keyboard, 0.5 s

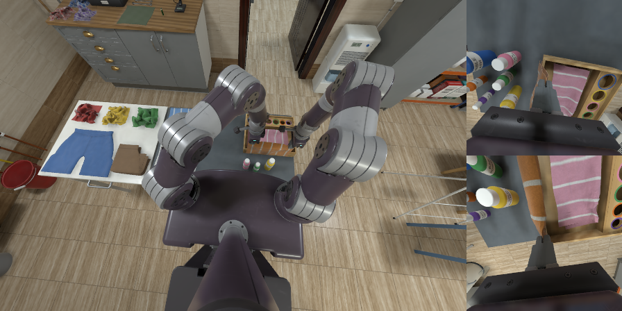R 305 748 344, 0 100 -1, 8 1 100, 2. L 102 747 369, 0 100 0, 9 0 100, 2. Base. Camera 1713, 0 93 36, 100 0 0

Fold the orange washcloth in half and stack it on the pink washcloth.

R> d3 f16 w31 x2 L> d3 f15 w31 x1
